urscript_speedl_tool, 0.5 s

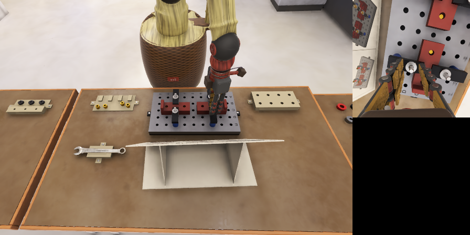R 130 602 489, 0 100 0, -24 0 97, 32. Base. Camera 709, -3 81 59, 100 4 0

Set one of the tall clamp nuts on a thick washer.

speedl(in_tool([0.198, 0.095, -0.056, 0.00, 0.01, -0.93]), a=5)
rq_move(209)
set_base([0.000, 0.000, 0.000])
